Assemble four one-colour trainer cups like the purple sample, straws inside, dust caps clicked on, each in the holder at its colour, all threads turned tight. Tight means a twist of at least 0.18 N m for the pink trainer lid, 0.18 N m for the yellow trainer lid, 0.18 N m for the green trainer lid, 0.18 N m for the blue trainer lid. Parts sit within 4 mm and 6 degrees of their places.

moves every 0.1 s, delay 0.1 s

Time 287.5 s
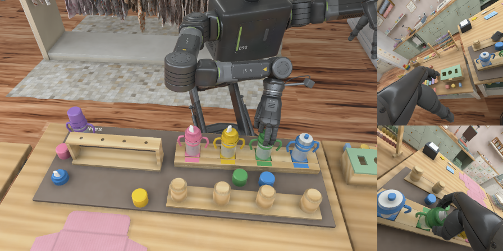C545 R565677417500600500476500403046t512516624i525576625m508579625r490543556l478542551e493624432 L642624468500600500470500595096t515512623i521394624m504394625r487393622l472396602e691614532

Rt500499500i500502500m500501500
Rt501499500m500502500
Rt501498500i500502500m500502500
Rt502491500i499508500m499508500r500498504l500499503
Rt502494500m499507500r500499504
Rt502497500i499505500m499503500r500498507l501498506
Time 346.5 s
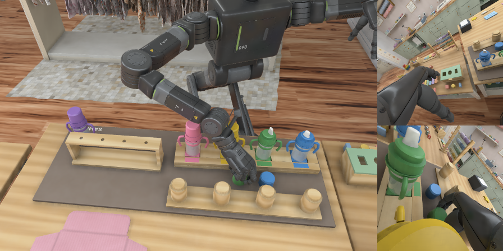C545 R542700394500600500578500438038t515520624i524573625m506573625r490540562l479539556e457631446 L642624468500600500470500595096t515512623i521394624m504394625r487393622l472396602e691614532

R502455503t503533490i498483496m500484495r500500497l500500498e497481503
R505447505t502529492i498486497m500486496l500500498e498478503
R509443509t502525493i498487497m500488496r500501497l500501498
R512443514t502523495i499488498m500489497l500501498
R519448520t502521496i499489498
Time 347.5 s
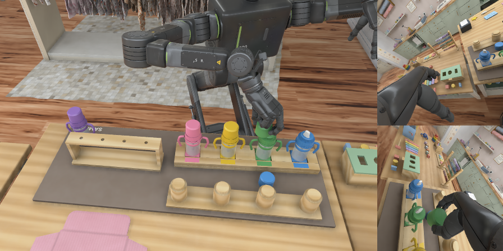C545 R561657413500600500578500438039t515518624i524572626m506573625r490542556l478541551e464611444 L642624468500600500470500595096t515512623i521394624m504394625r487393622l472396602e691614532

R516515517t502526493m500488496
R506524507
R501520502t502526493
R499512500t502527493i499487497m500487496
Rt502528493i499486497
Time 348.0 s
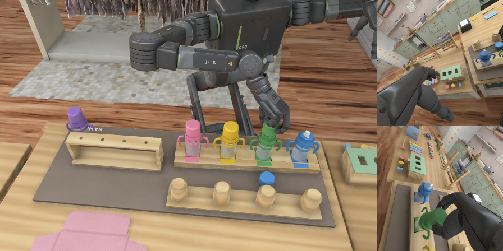C545 R565665417500600500578500438040t514518624i524573626m506573625r490543556l478541551e468613442 L642624468500600500470500595096t515512623i521394624m504394625r487393622l472396602e691614532

Rt503529492m500486495
R499499501t503529493
R499499501t503528493
Rt503527493m500486496
Rt502526494i498487497m500487496
R499501501
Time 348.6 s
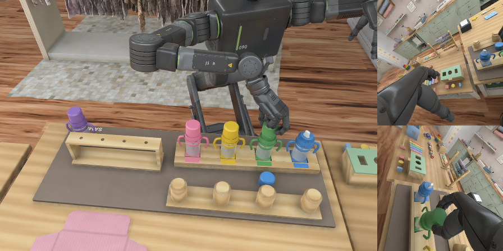C545 R565666417500600500578500438040t515518624i525573626m506574626r490543556l478541551e467614442 L642624468500600500470500595096t515512623i521394624m504394625r487393622l472396602e691614532

R500503500t502526494
R500504500i498488497
R500504500
R499505501
R499505501t503528493i498487497
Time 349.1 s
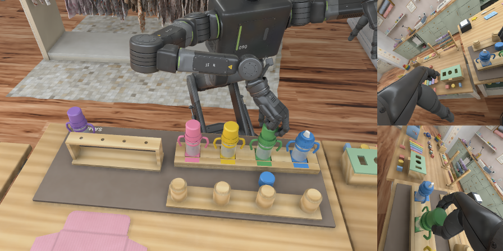C545 R565668417500600500578500438041t514517624i525573625m506574626r490543556l478541551e468615442 L642624468500600500470500595096t515512623i521394624m504394625r487393622l472396602e691614532

R499505501
R499505501
R499505501
R499506501
R499507501
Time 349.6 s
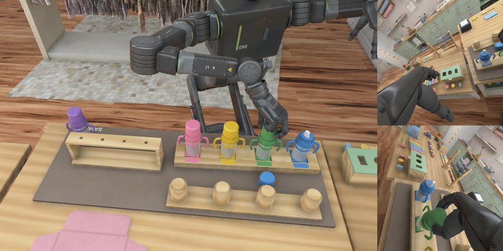C545 R565670417500600500578499438041t515517624i525573625m506574625r490543556l478541551e467616441 L642624468500600500470500595096t515512623i521394624m504394625r487393622l472396602e691614532

R499509501t503529493i497486497m500486496
Rt503530492
Ri498485497
Rt504531492
Rt504532491m500485495
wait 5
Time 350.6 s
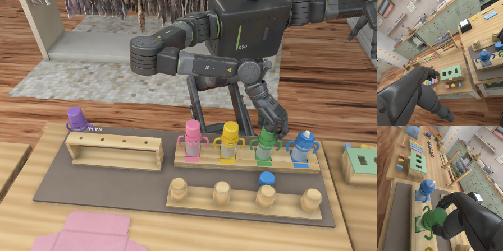C545 R565671417501600499578499438040t514517624i524573625m506573625r490543556l478541551e467616441 L642624468500600500470500595096t515512623i521394624m504394625r487393622l472396602e691614532

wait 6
Rt505531492
R499505501t503518497i498491498m500492498
R499501501t500502500i500499500m500499500
R500499501t500499500i500501500m500501500e502495500
Rt500499500i500501500m500501500
R499497501t500499500i500502500m500502500
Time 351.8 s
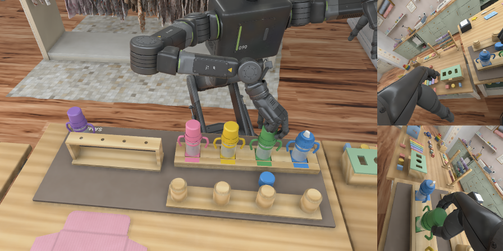C545 R565671417500600500578500438045t514515624i525574626m506575625r490543556l478541551e468615441 L642625468500600500470500595096t515512623i521394624m504394625r487393622l472396602e691614532

R499490501t500498500i500503500m500502500
R499479500500499500500t501494500i500508500m500508500r500499502l500499502
R499467499500495500500t501495500m500507500r500498506l500499503
R499464494500492500500t501498500i499504500m500504500r500499504l501497504
R499474485500490500500t500499500i499503500m500502500r500497504l501499505
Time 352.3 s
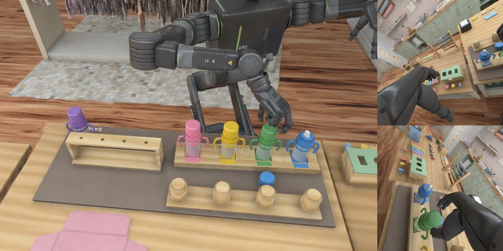C545 R565659416500600500582500442058t515510624i524582626m506583625r490541560l478540554e467611443 L642624468500600500470500595096t515512623i521394624m504394625r487393622l472396602e691614532

R498492477500488500500r500498504
R498510469500485500500l500500503
R497524466500483500500
R497533467500482500500r500501502l500500502e510521491
R497536471500482500500
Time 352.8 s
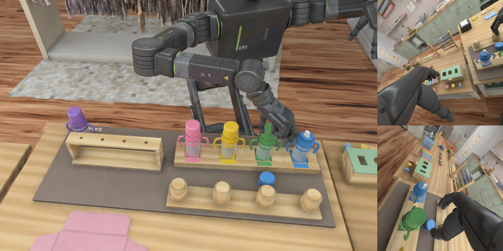C545 R565663402500600501593501463060t515509624i524584626m506584625r490539564l478539559e469616440 L642624468500600500470500595096t515512623i521394624m504394625r487393622l472396602e691614532

R498539476499482500500
R498541482499482499500
R498544487499483499500
R499540492499485500500
R499532497499488500500
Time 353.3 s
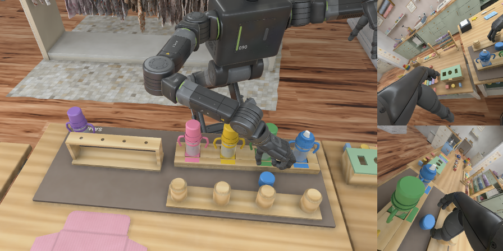C545 R564687392500600500600500496060t515509624i524584626m506584625r490540566l478539560e478633435 L642624468500600500470500595096t515512623i521394624m504394625r487393622l472396602e691614532

R500520499499493500500
R499510500500497500500e503503499
R499503501
hold
hold
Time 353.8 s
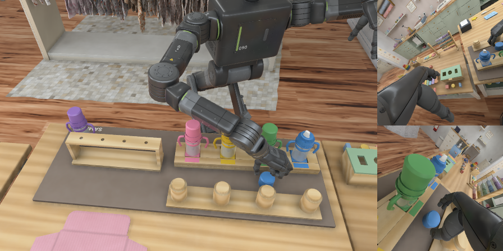C545 R564693391500600500600500502060t515509624i524584626m506584625r490540566l478539560e479636435 L642624468500600500470500595096t515512623i521394624m504394625r487393622l472396602e691614532

hold
R500504500
R500509500
R500516501
R499519501
R499517501
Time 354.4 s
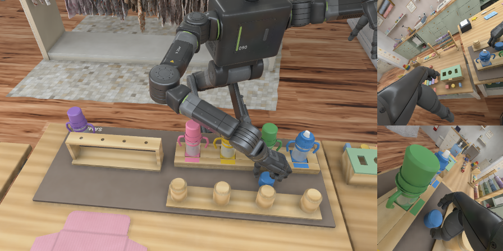C545 R564699391500600500600500502060t515509624i524584626m506584625r490540566l478539560e480639435 L642624468500600500470500595096t515512623i521394624m504394625r487393622l472396602e691614532

R499511500t500503500i500498500m500497500
R500505501t500509500i500492500m500492500
R499503501t500512500i500489500m500488500
Rt500511500i500489500m500489500
Rt501508499i500496499m500496499l501500499
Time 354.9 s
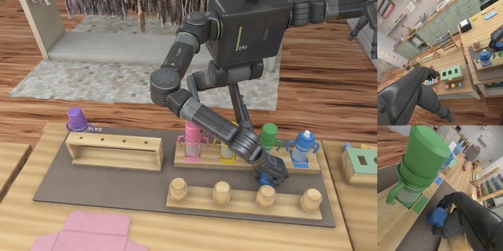C545 R564702391500600500600500502044t515517625i524576626m506576626r490540566l478539560e481641435 L642624468500600500470500595096t515512623i521394624m504394625r487393622l472396602e691614532

Rt502523495i499491498m500490497r500500497l501500497
Rt503537488i498486496m499485494
Rt503536488i498484496m499483494r500500497l501500497
R500499501t503537487i498480495m499480493r500500497l500500498
R500498501m500480493l500500498
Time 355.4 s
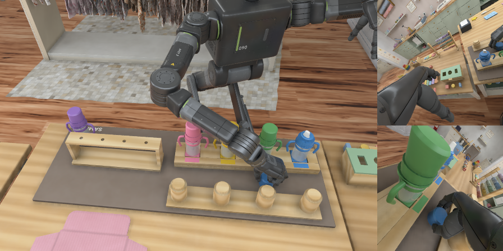C545 R564702391500600500600500502038t515521624i523574625m505575625r490540562l479539556e480641435 L642624468500600500470500595096t515512623i521394624m504394625r487393622l472396602e691614532

R500494501t502529492i499484497m500483495r500500497l500500498
R500487501t502523494i499488497m501487496l500501498
R500476501t501521495i499489498m500488497r500501497l500501498
R501466502t501519495i499491498m500489497l500501498e499482499
R505457505t501518496m500490498r500501498l500501498e500477499
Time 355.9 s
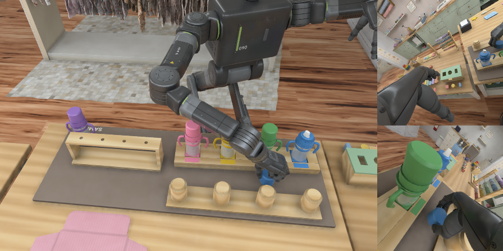C545 R564694391500600500600500502039t515520624i524573625m506574625r490541558l479540553e480637435 L642624468500600500470500595096t515512623i521394624m504394625r487393622l472396602e691614532

R509450508i499492498e501475499
R515449512t502521496i498490499m500489497r499501499l500501499e505476498
R520450515t502523495i498490498m500488496e510476497
R526454520r500501499e512477498
R530460523r500502499e517478497
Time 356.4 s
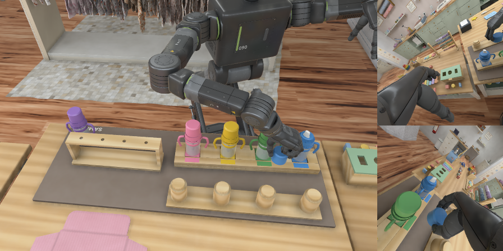C545 R571672396500600500600500502039t515519624i524574625m506574625r490542556l478542551e481627434 L642624468500600500470500595096t515512623i521394624m504394625r487393622l472396602e691614532

R534467526e520480497
R537472528e523483497
R538478530e524484498
R536484529e525487498
R527500522e519496498
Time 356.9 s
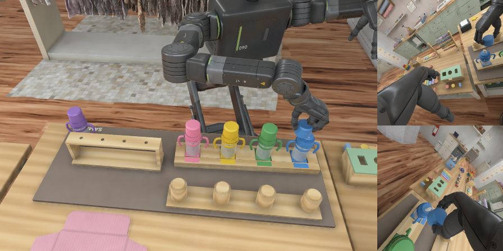C545 R590657410500600500600500502039t515519624i524573625m507574625r490543556l478542551e492617433 L642624468500600500470500595096t515512623i521394624m504394625r487393622l472396602e691614532

R518514514e512504498
R508522507e505508498
R501522503
R498515501
R499506500
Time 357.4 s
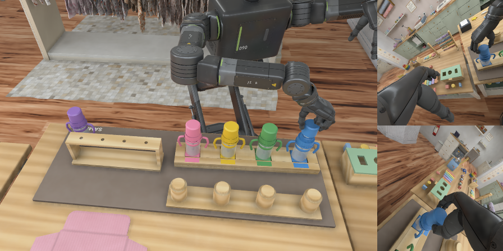C545 R596665415499600500600501502040t515519624i524574625m507574625r490543556l478542551e497618432 L642625468500600500470500595096t515512623i521394624m504394625r487393622l472396602e691614532

hold
Rt502525494i499489498m499487496
hold
hold
R498499501
hold
